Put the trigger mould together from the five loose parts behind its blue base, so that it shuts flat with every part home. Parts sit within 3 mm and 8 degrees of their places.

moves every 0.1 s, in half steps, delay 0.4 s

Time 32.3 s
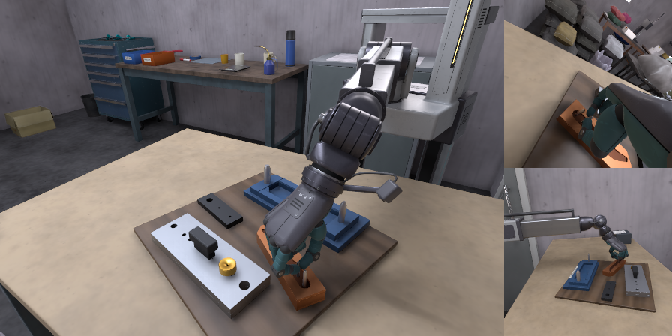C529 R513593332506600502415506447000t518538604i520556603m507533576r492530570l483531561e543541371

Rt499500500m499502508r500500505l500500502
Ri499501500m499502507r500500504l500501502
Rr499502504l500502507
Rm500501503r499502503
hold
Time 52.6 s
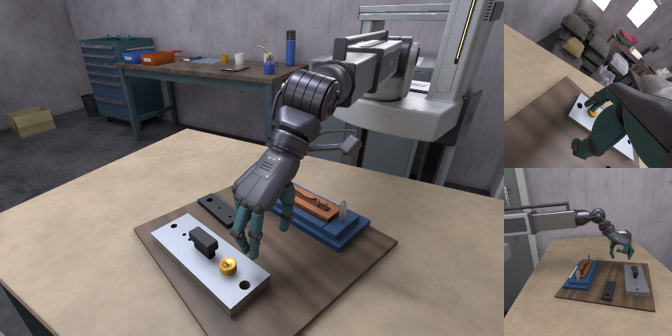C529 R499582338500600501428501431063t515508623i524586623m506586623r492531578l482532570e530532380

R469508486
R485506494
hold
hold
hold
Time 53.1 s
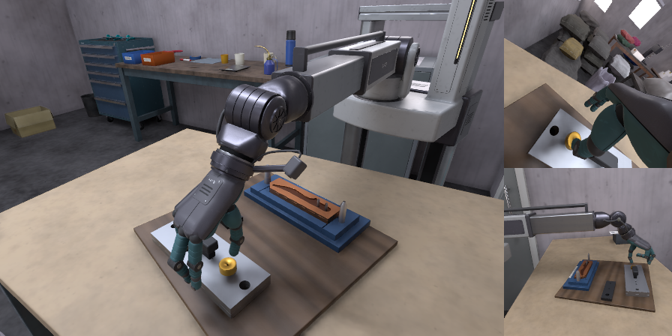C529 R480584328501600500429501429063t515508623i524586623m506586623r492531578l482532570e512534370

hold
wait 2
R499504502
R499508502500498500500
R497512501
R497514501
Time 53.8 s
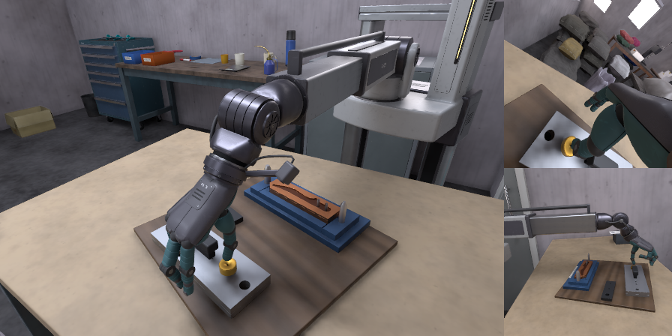C529 R478585327500600500429500429063t515508623i524586623m506586623r492531578l482532570e511535369

R499520502
R499526502
R497522501t500502500
Rt501501500
R496516500
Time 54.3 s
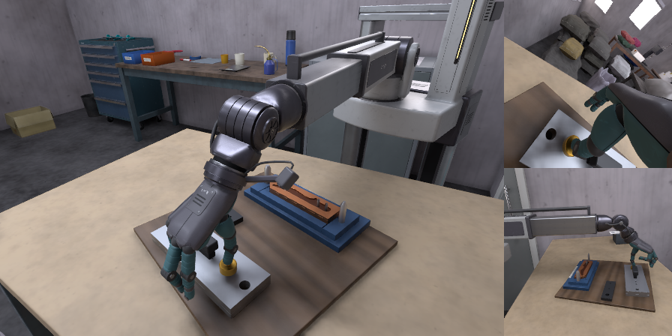C529 R479588327500600500430500429064t515507622i524586623m506586623r492531578l482532570e511537369

hold
hold
R498518499
R498522499
hold
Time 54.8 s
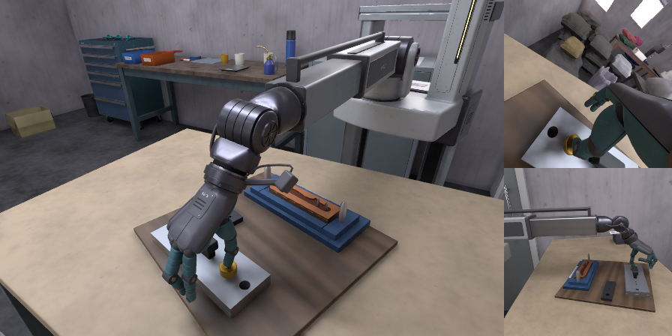C529 R479589327501600501430502429063t515509622i524586623m506586623r492531578l482532570e510538369

hold
R496514498t500495501i500504500m500504500
R496504498t500494501
R497492501t500493501
R498478504495498504500
R498466508496488503500t500498500
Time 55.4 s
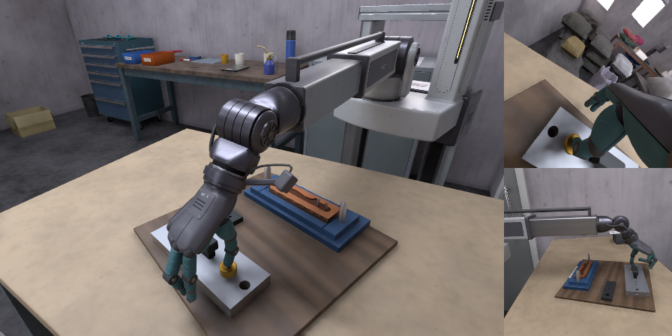C529 R479589327502600502430502429062t515510622i524586623m506586623r492531578l482532570e510538368

R496462512499476502500t500501500
R494466520501458503500
R493468523501444503500
R492474525501438503500
R493480528501436503500
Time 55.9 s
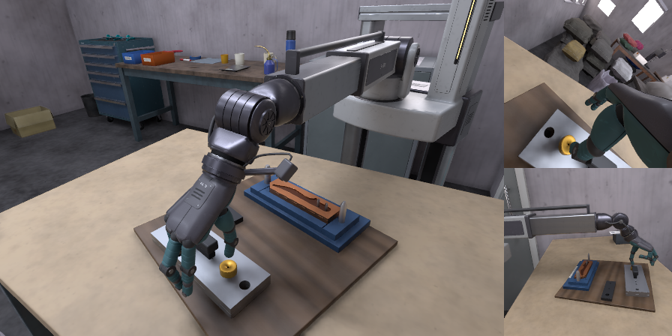C529 R478584328500600500434500425073t515503623i524590623m506590623r492531578l482532570e510535370

R493484528499436502500
R493486528499436502500
R491490527501436503500
R491492527502436501500
R491494527500436500500
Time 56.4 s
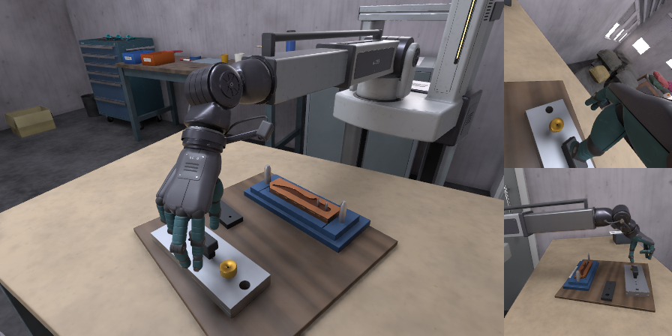C529 R477577334496600500481500402071t515504623i524590623m506590623r492531578l482532570e499528379

R491498527500436500500
R493506526499438502500t500501499
R492512525499442502500
R493518519500456500500
R496520512501472498500
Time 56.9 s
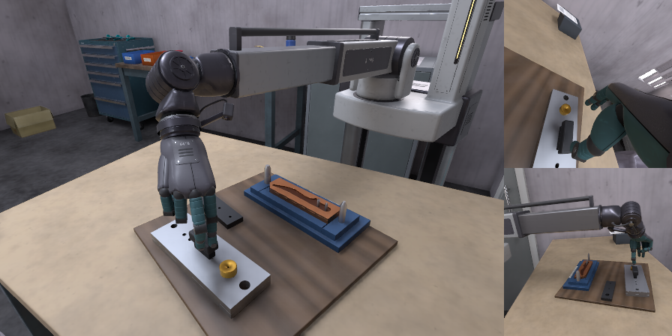C529 R475575341494600497538500407071t515504623i524590623m506590623r492531578l482532570e484526383

R497514505
hold
R499500502502500501500
hold
R500500500500500500500
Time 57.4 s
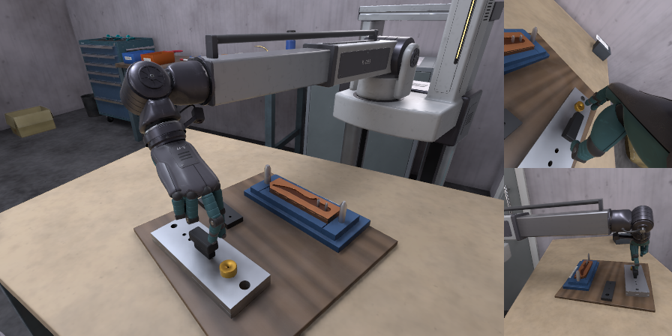C529 R474579345495600494571499430070t515505622i524590623m506590623r492531578l482532570e474529382

hold
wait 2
R497512501
R497524501i500499500m500498500
R499528502t500504500i500496500m500495499
R499526502i500495500m500495500
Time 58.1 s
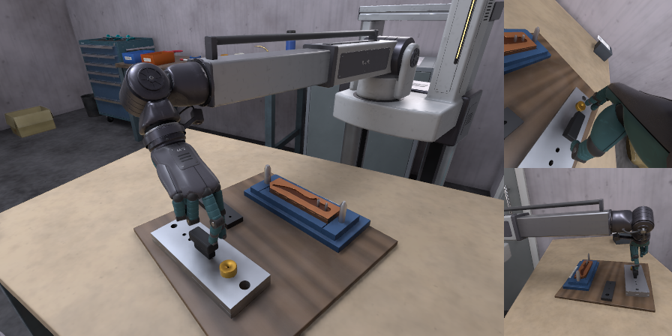C529 R474579345495600495571500430070t515505622i524590623m506590623r492531578l482532570e474529381

R500522500i500494500m500495500
R498518499t500503500i500493500m500495500
R499510502i500493500m500495500
R499504502t500503500i500493500m500495500
Rt500503500i500499500m500495500
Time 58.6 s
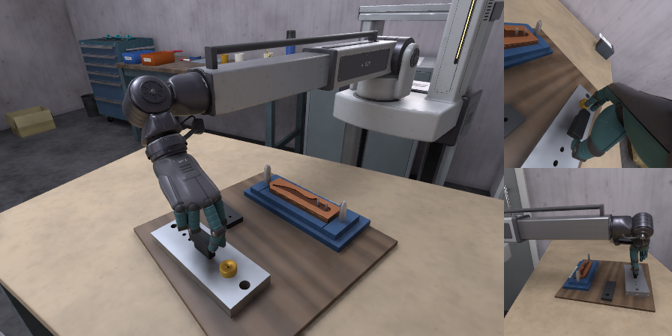C529 R474584345495600495571500430064t515508622i524587623m506586623r492531578l482532570e474534381

Rt500504500i499497500m500498500
Rt501516498i499491500m500493499r500499497l501500498
Rt502527495i498484499m500487497r500499496l502499496
Rt502530493i499483498m500484496r500499496
Rt502531492i499481497m499483495r500499496l502499496
Rr500499496l502499496
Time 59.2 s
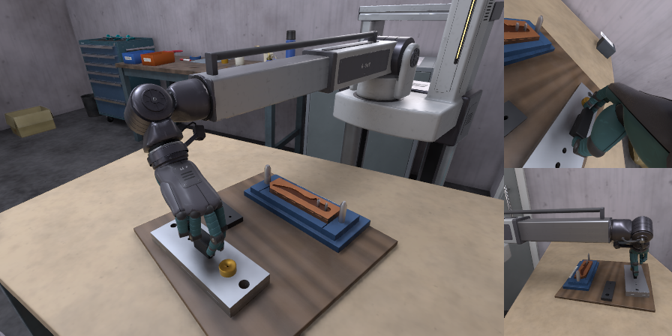C529 R474587345495600495571500430054t515511622i524581623m506581623r492531578l482532570e474536381

Rr500499496l501499496
Rm500484496r500499496l501499496
R497494501r500499496l501500497
R499488502501502498500r500499496l501500497
R503476504501508498500r500499496
R510462507498520499500
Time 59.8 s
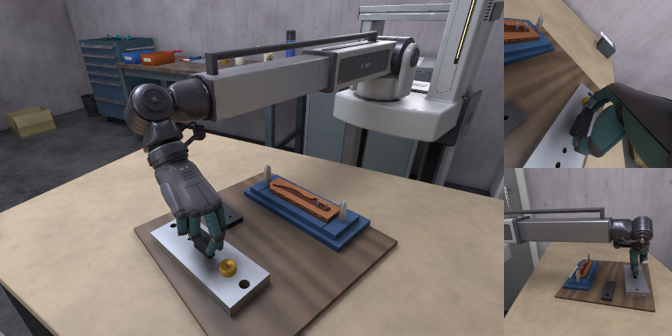C529 R474587345495600495571500430052t515513622i524579623m506579623r492529572l484530563e474536381

R520454517498540499500r500500496l500501499
R530450525500556500500
R536456530500566500500
R537464528500568500500
R535470527500568500500
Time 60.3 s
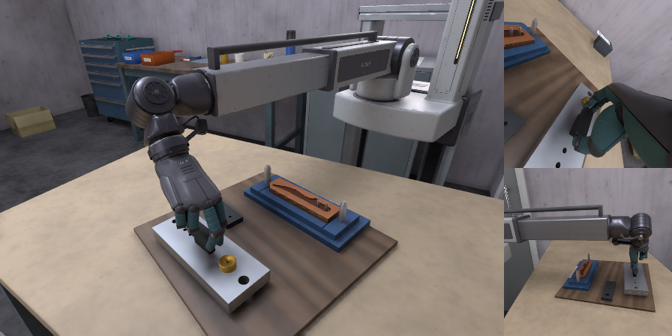C529 R475583346495600496566500425052t515513623i525579623m507579623r492528567l484530559e476533383

R534474526500568500500
R535476529500568500500
R535476529500568500500
R535478527499568502500t504531491r499501498l500501500
R534480526500568500500
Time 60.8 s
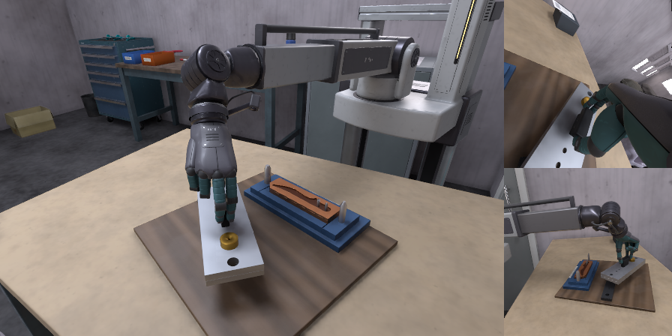C529 R484574353494600500514500401052t515513623i525579623m507579623r493528565l483531557e498525397

R534482526500568500500
R534482526500570500500
R534484526502570501500
R533484528503570499500
R531486527501568498500
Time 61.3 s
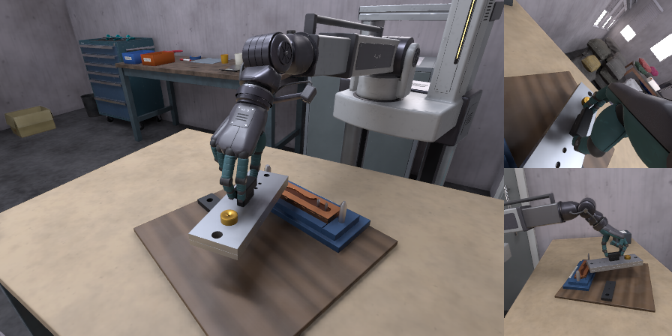C529 R493569360494600503453500412052t516513623i525579623m507579623r492529565l483531557e523521404

R531486527500568500500
R533488528503570499500
R533488528503570499500
R531490527503570499500t501531491r500500498l501499500
R533492528503570499500
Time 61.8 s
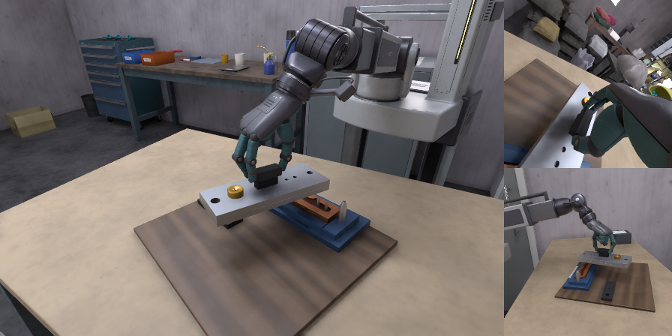C529 R503565367497600505410500457052t517513623i525579623m507579623r492529564l483532557e541518401

R533494528504570497500
R533496528504568497500
R531500527504568497500
R529504526501564498500
R521510520501548498500
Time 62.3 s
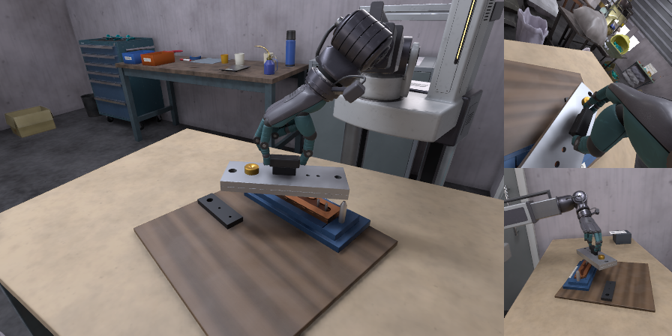C529 R512563374501600506402500519052t516513623i525579623m507579623r492529564l483531556e551517392

R513514514504532497500
R506510505504516497500
R501502503501506498500
R499496502
hold
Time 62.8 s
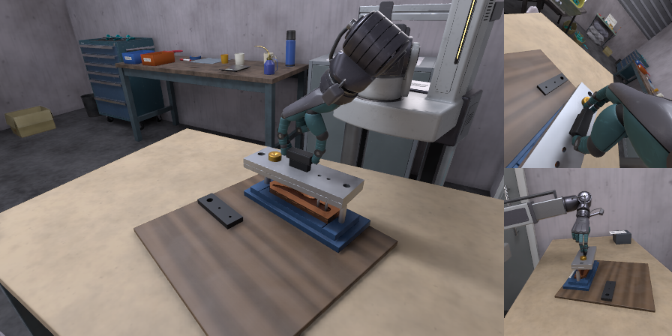C529 R520565381504600504427500569052t516513623i525579623m507580623r492529564l483531556e552517385

hold
hold
hold
R503496511499500497500
R509496518
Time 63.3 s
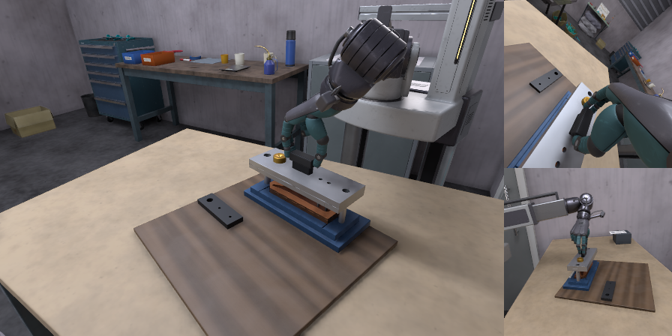C529 R521566381505600504433500574052t516513623i525579623m507580623r492529564l483531556e551519384

R506494514
R502494505
hold
hold
hold
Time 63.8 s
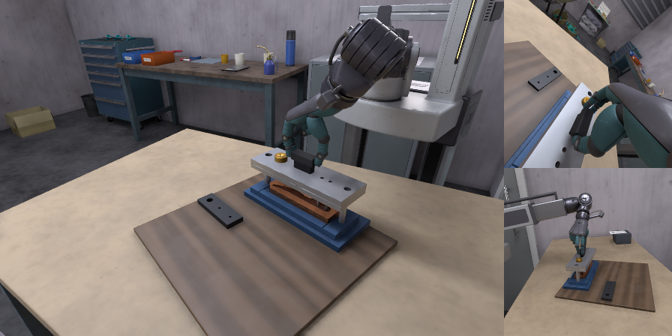C529 R523566383506600504433501574052t516513623i525579623m507580623r492529564l483531556e552519386

hold
hold
R497502501499500497500
R498508499
R498510499
R497508501
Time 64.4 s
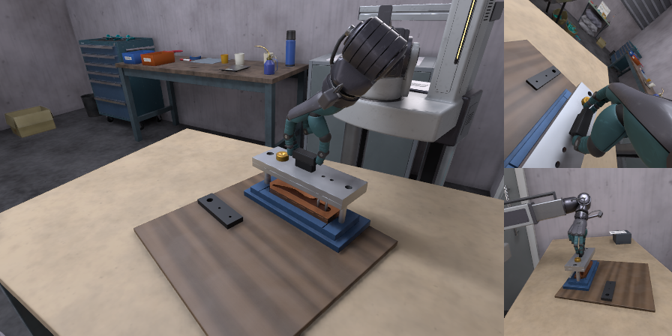C529 R523566383506600504433501574052t516513623i525579623m507580623r492529564l483531556e552519386

R497508501
hold
hold
R496500500
R496494500
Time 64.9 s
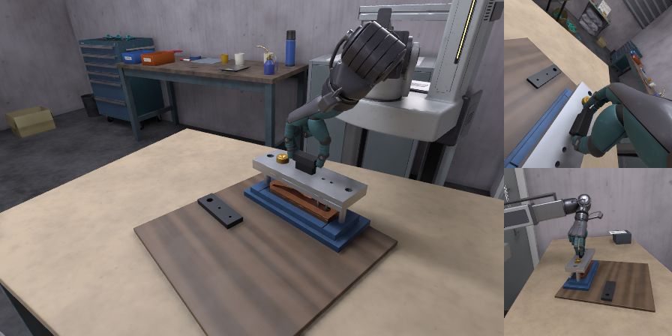C529 R523568383507600504433502574052t515513623i524579623m507580623r492529564l483531556e552520386

R496490500
R497484501
hold
hold
hold
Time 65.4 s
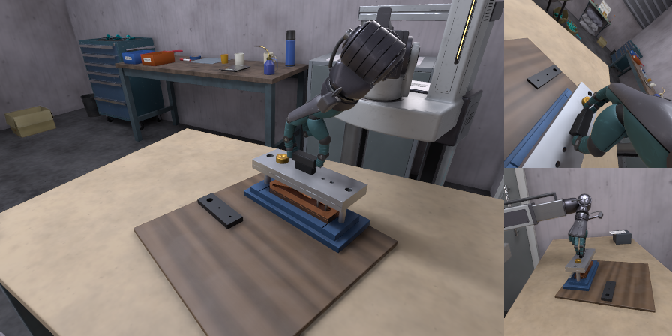C529 R523567383507600504433502574052t515513623i525579623m507580623r492529564l483531556e552520386

hold
hold
R497500501
R496506503
R496510503
R497510501
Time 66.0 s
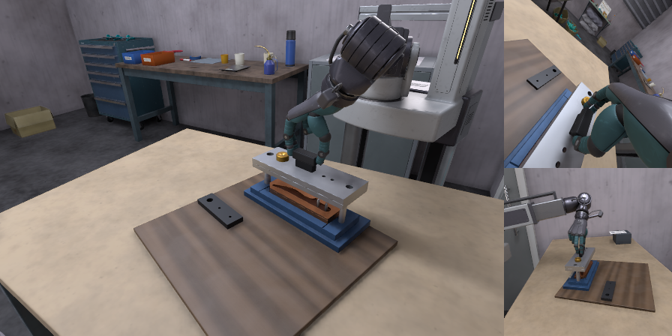C529 R523566383507600504433502574052t515513623i525579623m507580623r492529564l483531556e552518386

R497508501
R497506501500500500500
hold
hold
R496500498
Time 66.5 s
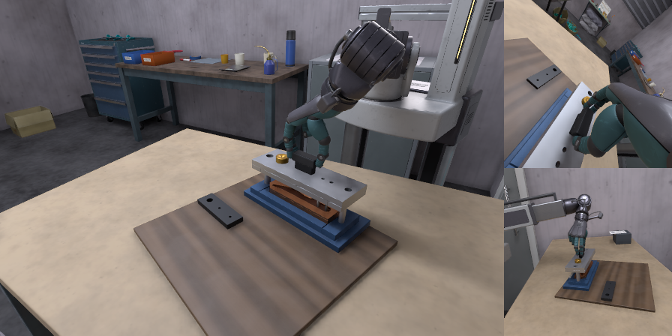C529 R523568383507600504433502574052t515513623i525579623m507580623r492529564l483531556e552520386

R496494498
R497488501
R499484502
R499486502
R497492501
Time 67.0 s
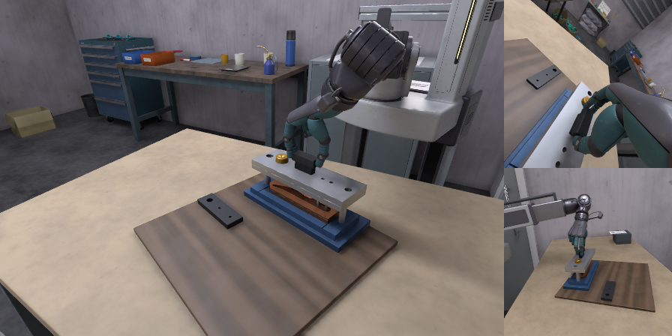C529 R523568383506600504433501574052t515513623i525579623m507580623r492529564l483531556e552520386

hold
hold
hold
R497502501
R497508501501502498500
R497512501
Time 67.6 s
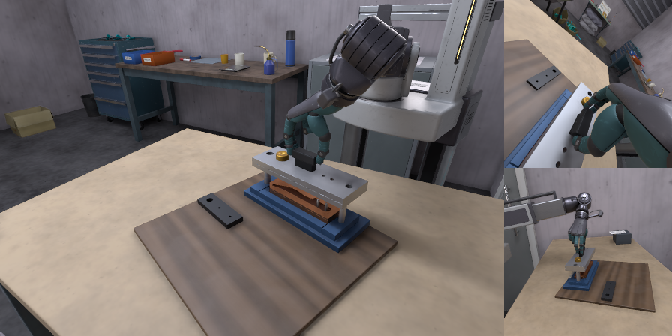C529 R523566383507600504433502574052t515513623i525579623m507580623r492529564l483531556e552518386

R497510501
R497508501t504531490
R496508500500500500500
hold
hold
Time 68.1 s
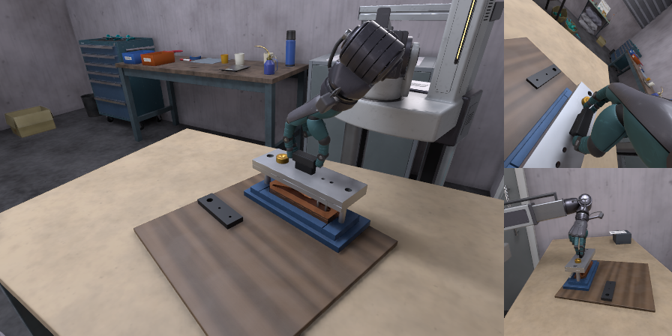C529 R523568383507600504434502575052t515513623i525579623m507580623r492529564l483531556e551520386

R496500500
R497494501
R497488501
R497484501
R497486501
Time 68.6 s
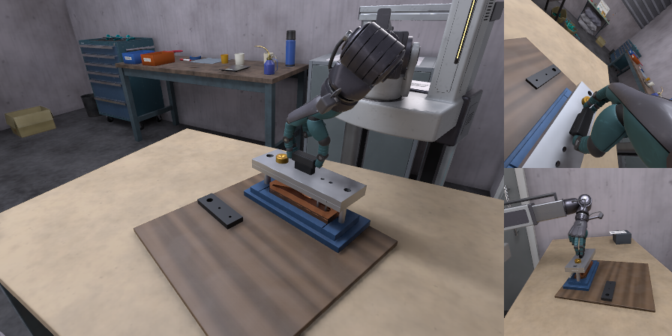C529 R523568383507600504434501575052t516514622i525580623m507580623r492529564l483531556e551520385

hold
hold
hold
Rt501530491i498480498
hold
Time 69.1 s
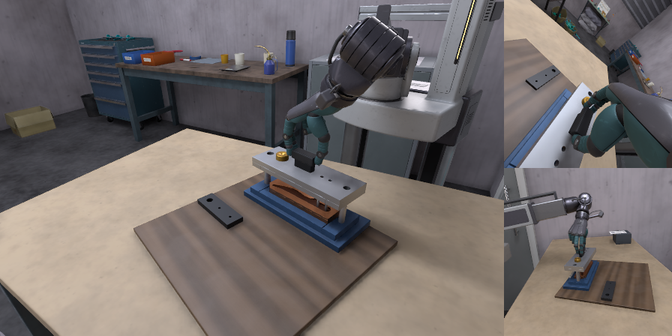C529 R523566383507600505434501575052t517514622i525580623m507580623r492529564l483531556e551518385

hold
R495496497500498500500
R493498496500496500500
R491498495500496500500
R491498495500496500500
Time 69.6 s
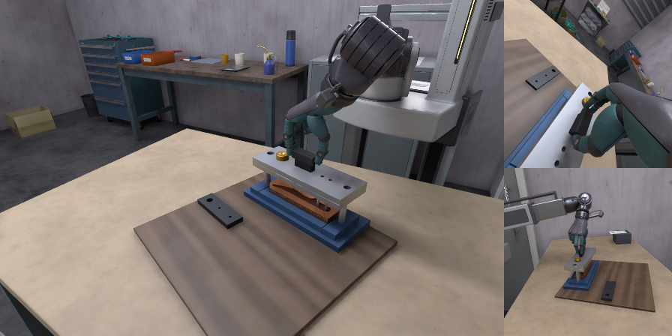C529 R523566383507600504434501575052t517513623i525580623m507580623r492529564l483531556e551518385

Rt500530490m499483496
hold
hold
hold
hold
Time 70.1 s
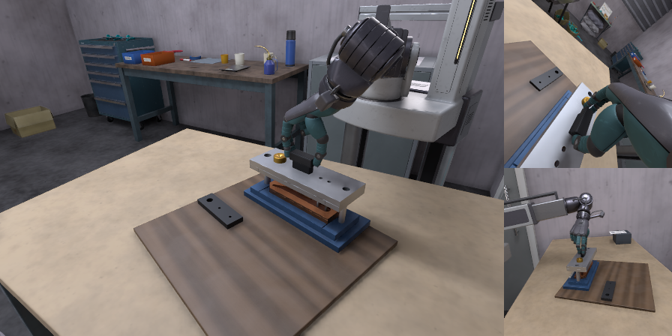C529 R521566382507600505431501573052t517514622i525580623m507580623r492529564l483531556e551519385

R499500502
R498506504497500501500
R496510503
R496510503
R497504501
hold
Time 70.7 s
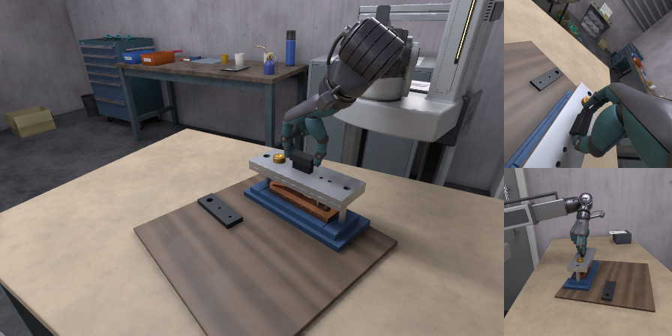C529 R522567382507600505431501573052t515514622i525580623m507580623r492529564l483531556e551519385

hold
R497508501
R497520501
R497524501
R499520502
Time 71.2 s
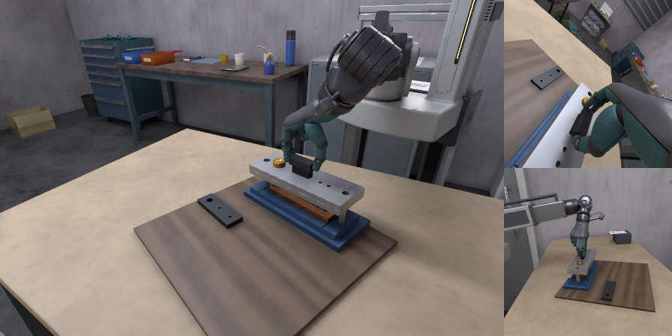C529 R521569382507600504431502573052t516514622i525580623m506580623r492529564l483531556e551521385

R499520502
R497518501
R497518501
R497516501
R499508502
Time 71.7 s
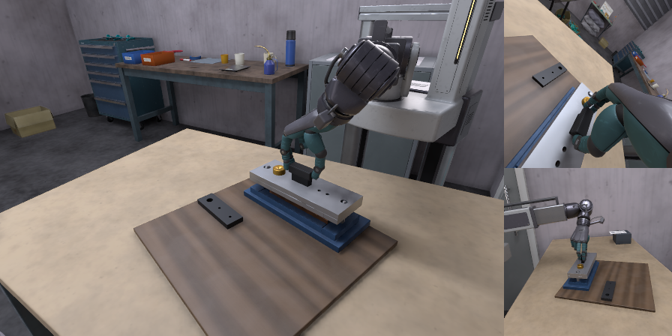C529 R521574382507600504432502573052t516514622i525580623m506580623r492529564l483531556e551525385

hold
hold
hold
R497502501t500516497i499490500m500491499r500500499
R497500501t499500500i500499500m500501500r500501500
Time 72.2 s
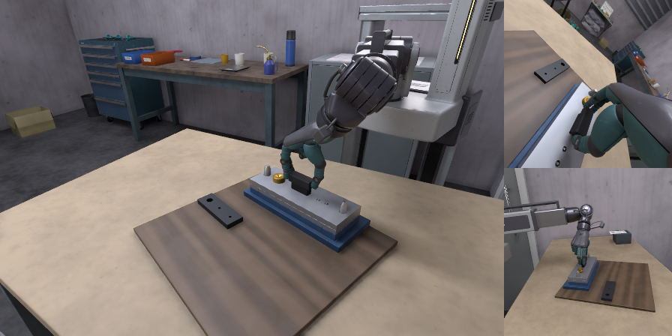C529 R521579382506600504432501573052t516514622i525580623m506580623r492529564l483531556e551529385

Rt500499500i500501500r499500500
Rm500501500r499500500
R497500501t500500499i500501500r500500499
Ri500501500m500501500r500500499
Rt500496500i500505500m500505500r501500500l500500501
Rt499492500i500508500m500508500r500500505l500500506
Rt499490500i499510499m500509500r499501510l500499507
Rt499494500l499501507
R497498501t499500500i499502500m500501500r499501506l500501505
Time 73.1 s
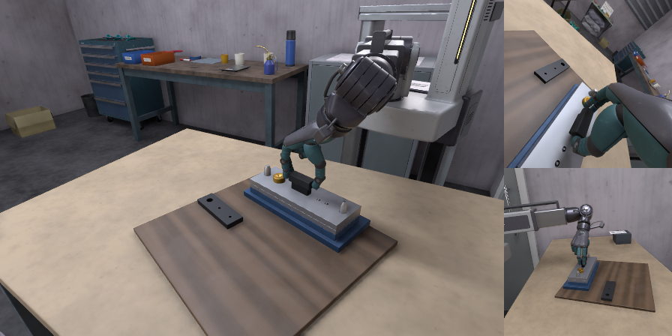C529 R522579382506600504431502573057t516511622i525583623m507582623r492529564l483531556e551529385

R497488501t500499500i500502500m500503500r500502504l500502507
R497476501t500495500i500505499m500506500r500502503l500501506
R499464502500494500500t500491500i500508498m500509500r500501502
R502452505500486500500t500490499i500509497m500511499
R505440507500476500500t500492500l500501502
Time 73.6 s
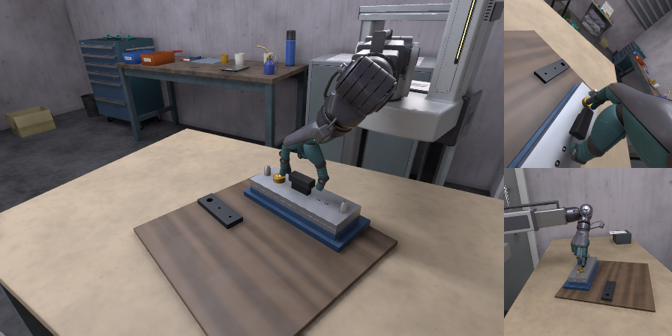C529 R521579382506600504431502573076t515502622i524593622m507592623r491530574l482531564e551529385

R505434507500468500500
R505444507500470500500
R504460506500478500500
R500480504
hold
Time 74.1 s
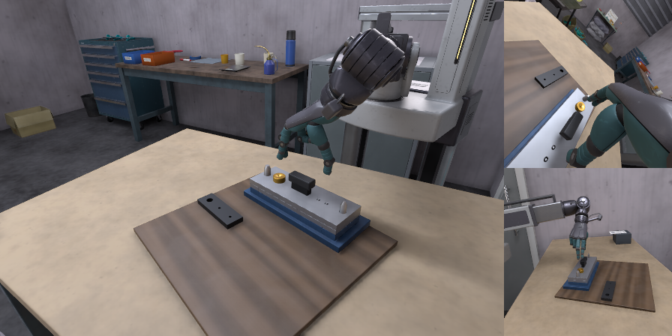C529 R522568383506600504425502566093t515492622i524602620m507604623r491531578l482532570e553520388

hold
R496500500500500500500
hold
hold
hold
hold
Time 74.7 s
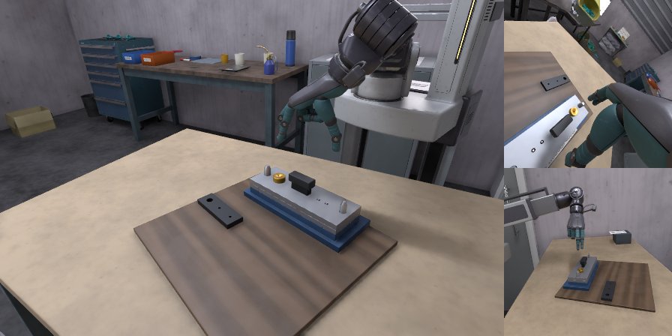C529 R523559384505600505415502553093t515489622i524603619m507605622r491531578l482532570e557513393

hold
hold
R496502500
hold
hold
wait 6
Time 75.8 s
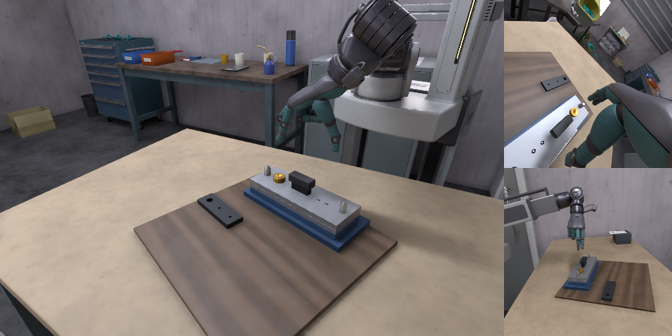C529 R523559384505600505415502553093t515489622i524603619m507605622r491531578l482532570e557513392

hold
hold
hold
hold
hold
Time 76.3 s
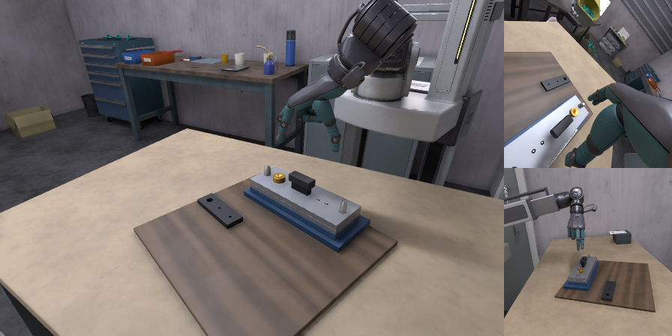C529 R523559384505600505415502553093t515489622i524603619m507605622r491531578l482532570e557513392

done
